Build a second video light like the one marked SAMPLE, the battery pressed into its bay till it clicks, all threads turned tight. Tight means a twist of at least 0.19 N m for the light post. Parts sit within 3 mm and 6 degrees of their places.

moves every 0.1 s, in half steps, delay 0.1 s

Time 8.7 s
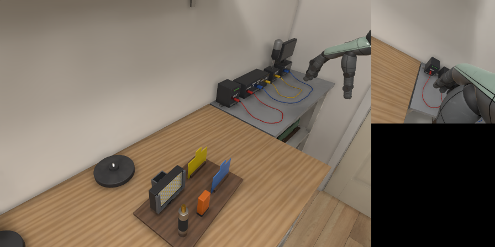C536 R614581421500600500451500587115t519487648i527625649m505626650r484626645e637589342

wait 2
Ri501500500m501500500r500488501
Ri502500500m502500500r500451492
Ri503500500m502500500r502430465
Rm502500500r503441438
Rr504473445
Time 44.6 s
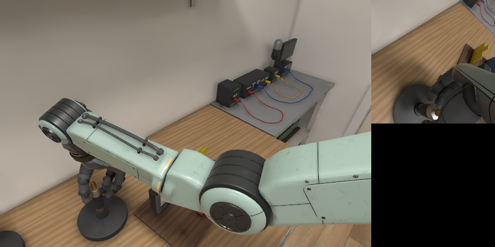C536 R444631350478592467553539576038t519526649i531584650m507584649r487549576e522572308

R496500501501424502500t500502500m501500501
R494500501500424500500
R492498500500424500500r500500501
R494500501500424502500
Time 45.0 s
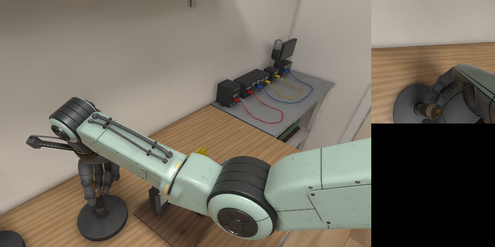C536 R444631350500592461501539592036t519529649i531584650m508584650r487548579e525575308

R494502499500424502500
R497500497500422500500
R497500495500422500500
R495500495500424502500
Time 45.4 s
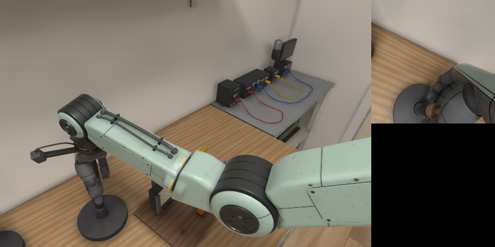C536 R444631350522592468449539577035t519529649i531584650m508584650r487548580e526576310

R495500497500424502500
R497500495500424500500
R497500495500424500500
R499500494500424500500
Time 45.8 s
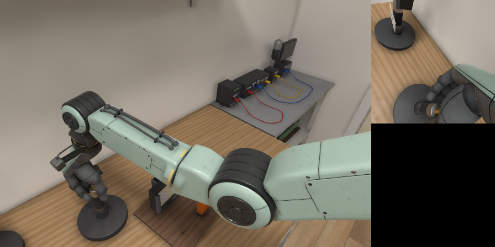C536 R443631350536592485415539535035t519529649i531584650m508584650r487548580e526574312

R499500494500424502500
R499498494498424501500
R501498494498424500500
R503500495500424500500
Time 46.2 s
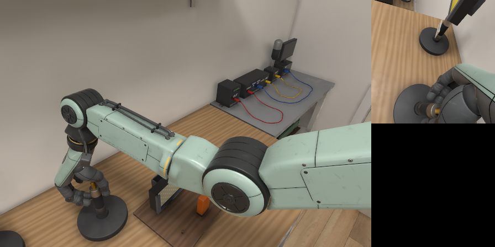C536 R443631349538592508410539482035t519529649i531584650m508584650r487548580e524570314

R503500495500422500500
R503500495500420500500
R505498495500420500500
R507500496498422500500
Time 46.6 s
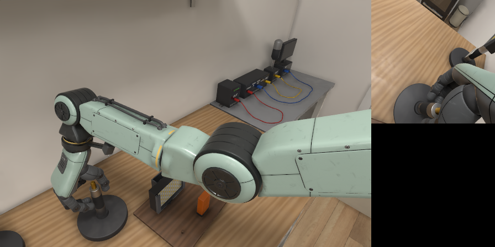C536 R443631349527592529436539434035t519529649i531584650m508584650r487548580e520564316

R507500497498422500500
R505500497500420500500
R507500497500420500500
R506498499500422498500
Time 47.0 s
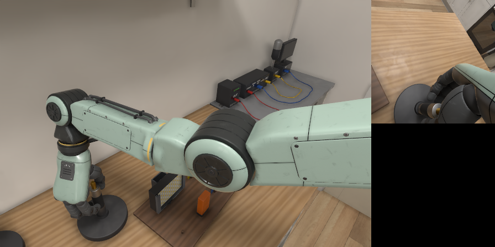C536 R444632349505592539486539409035t519529649i531584650m508584650r487548580e516558317

R508498502500422498500
R508500502500420500500
R506500501500420500500
R505500503500426498500
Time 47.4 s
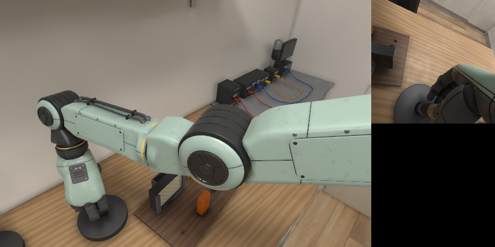C536 R444632349482592535541539418035t519529649i531584650m508584650r487548580e514556315

R505498505500434498500
R503498503500458500500
R500500500
hold
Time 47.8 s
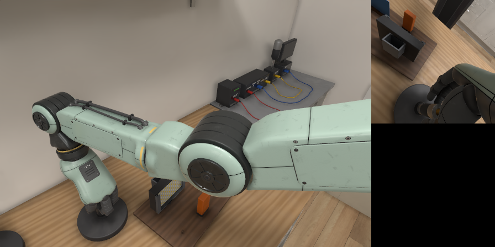C536 R444631349470592525570539441035t519529649i531584650m508584650r487548580e514557314

hold
Rt500501500m500498500
Rt500504500i500497501m500495500
Rt500505500m500494500
Rt500505500i500495500m500494500
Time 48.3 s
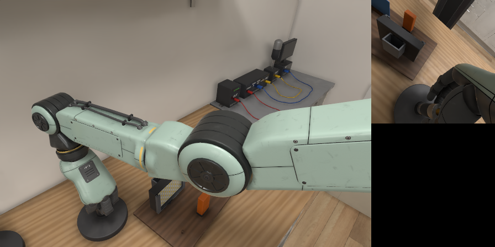C536 R444631349470592525570539440033t519530649i531583650m508582650r487548580e514557313

Rt500499500i500493500m500494500
Ri500493500m500499500
R500500500502502500500i500494500m500499499
R500500500502504500500
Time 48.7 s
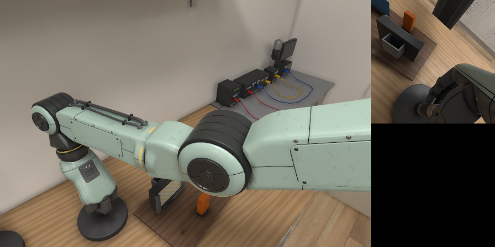C536 R444631349470592525570539440026t519531649i531576651m508577651r487548580e514557314

R498500500500514500500t501513497i499494498m499492497r500500498
R496500499500528500500t502523494i498490496m499488496r500500496
R496500499500550500500t502521495
R495500497500570500500t502522494i498489496m500486495r500500496
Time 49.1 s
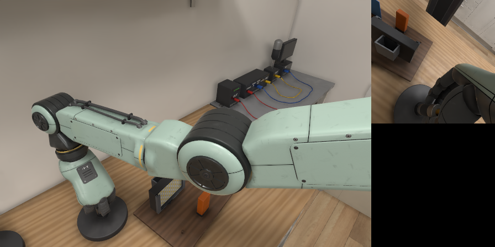C536 R444631349474592529563539433023t519533648i531573650m508577650r487549578e513556314

R492500498501578502500t502526492i498487496m500484494r500500497
R492500498503582503500t503529490i498486495m499482492r500500497
R492500500503582503500t503530490i498485495m499481492r500501497
R491500502504582501500r500501497
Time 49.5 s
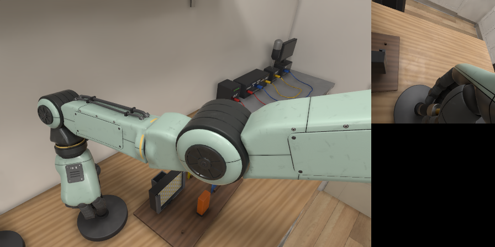C536 R444631349494592538516538409021t520534648i531573650m508577650r487549573e514554316

R491500502504580501500r500501497
R493500504506580501500
R493500504506580501500r500501497
R495500505506578499500
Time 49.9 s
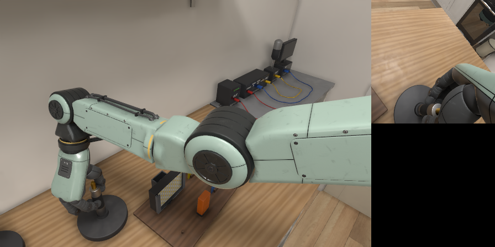C536 R444631349517593533459537417021t520535648i531572650m508577650r487550570e517559317

R494500507505578497500
R496500507505578497500
R496500507505578497500
R498500510505580497500
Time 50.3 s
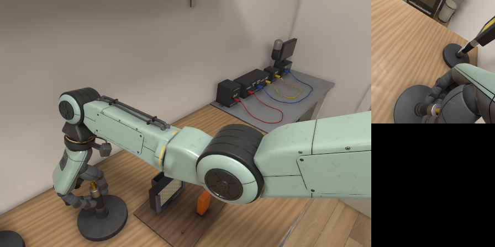C536 R443631349533593517419537454021t520535648i531572650m508577650r487551568e522566316

R500500510503578495500
R500500510503576495500
R502500509503576495500
R504500509501576494500
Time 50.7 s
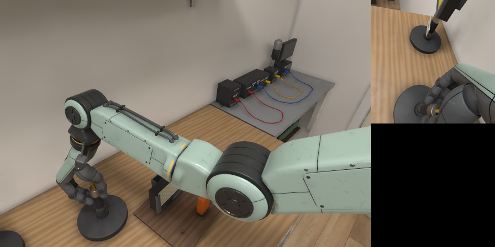C536 R443631349537593496408537508021t520535648i531572650m508577651r487551568e526573313

R504500509499576494500
R504500509499576494500
R506500508499576494500
R506500508497576493500
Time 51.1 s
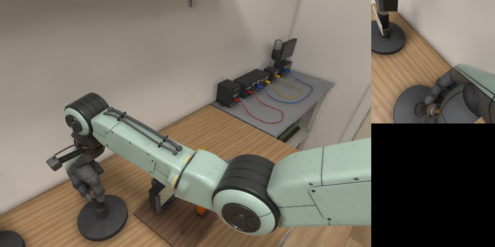C536 R443631350528593476428537559021t520535648i531572650m508577651r487551568e528577310

R506500508497576495500
R509500506497576495500t501529490m499481491r500501500
R509500504497576495500
R509500504495576497500
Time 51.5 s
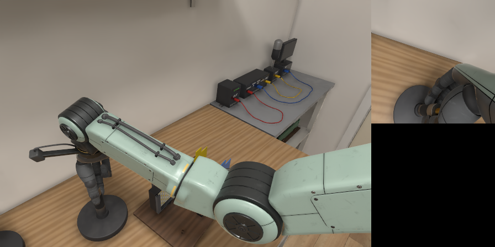C536 R443631350509593465473537589020t520534648i531572650m508576651r487551568e528578308

R510500502495578497500
R510500502495578497500
R508500500494576499500
R509500498494574499500
